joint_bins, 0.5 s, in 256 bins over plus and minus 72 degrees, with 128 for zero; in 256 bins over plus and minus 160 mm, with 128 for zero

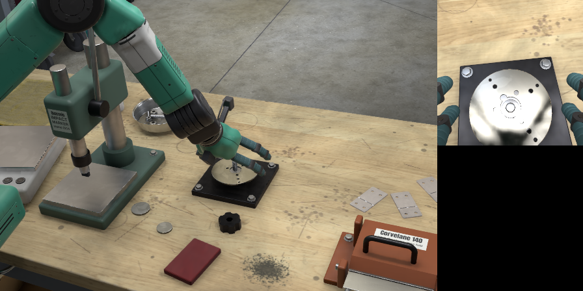R joints 60 47 108 99 26 -48, 442 -449 63, 59 -16 -79, -26 -96 0, 120, tips 18 -68 146, 18 68 146, -18 67 147, -18 -67 147. Torso joints 893. Camera -597 -738 818, 79 25 -55, 24 -97 -9

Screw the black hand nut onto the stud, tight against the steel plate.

131 118 122 47 125 180 167 128 141 128 128 111 128 128 110 128 128 146 128 128
